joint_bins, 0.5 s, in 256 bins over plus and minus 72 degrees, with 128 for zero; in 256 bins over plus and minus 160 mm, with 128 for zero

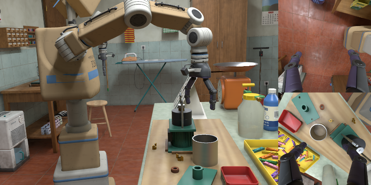R joints 120 31 -141 64 -69 37 3, 475 -421 229, -1 0 -100, -43 90 0, 102, tips 0 -59 146, 0 59 146. L joints -40 138 -81 78 49 42 -134, 166 714 231, 0 0 -100, 0 -100 0, 126, tips 0 75 146, 0 -74 147. Torso joints 538. Base. Camera 117 -1365 470, 14 97 -19, 99 -15 -5

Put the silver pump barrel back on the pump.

101 133 145 110 130 113 107 206 128 128 128 128 128 128 128 128 128 128 128 128 128 255 128 128 128 128 128 128 128 128 128 128
